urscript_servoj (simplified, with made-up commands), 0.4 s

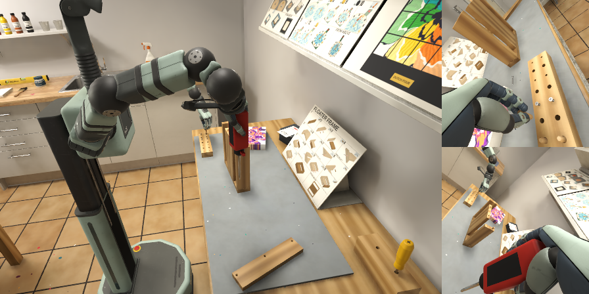R joints 146 37 27 51 56 -88 -127, 513 -351 473, 4 14 -99, 34 93 15, 25, tips -17 18 97, 17 51 103, 6 61 105, -12 60 102. L joints 96 81 65 93 43 -26 -129, 430 389 101, -1 -1 -100, -54 84 0, 1, tips 13 -33 105, 20 -45 105, 6 -48 105, -8 -34 52. Torso joints 835. Base. Camera 447 -993 816, 4 85 -53, 99 -8 -7
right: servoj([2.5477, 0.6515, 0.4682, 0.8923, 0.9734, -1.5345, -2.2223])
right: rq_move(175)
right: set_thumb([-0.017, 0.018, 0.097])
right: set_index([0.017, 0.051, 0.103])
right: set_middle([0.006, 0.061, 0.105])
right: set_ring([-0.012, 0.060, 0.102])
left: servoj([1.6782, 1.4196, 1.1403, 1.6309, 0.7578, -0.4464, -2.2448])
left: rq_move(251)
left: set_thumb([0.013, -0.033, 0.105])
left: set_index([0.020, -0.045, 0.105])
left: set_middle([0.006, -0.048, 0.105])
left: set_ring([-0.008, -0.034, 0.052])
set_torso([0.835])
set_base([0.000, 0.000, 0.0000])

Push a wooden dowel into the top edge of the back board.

right: servoj([2.5512, 0.6513, 0.4676, 0.8941, 0.9747, -1.5337, -2.2231])
right: rq_move(223)
right: set_thumb([0.008, 0.064, 0.079])
right: set_index([0.017, 0.030, 0.092])
right: set_middle([0.005, 0.045, 0.099])
right: set_ring([-0.010, 0.051, 0.099])
left: servoj([1.6911, 1.4242, 1.1451, 1.6364, 0.7760, -0.4471, -2.2434])
left: rq_move(255)
left: set_thumb([0.013, -0.035, 0.104])
left: set_index([0.020, -0.046, 0.105])
left: set_middle([0.006, -0.046, 0.104])
left: set_ring([-0.008, -0.034, 0.053])
set_base([0.000, 0.000, 0.0001])
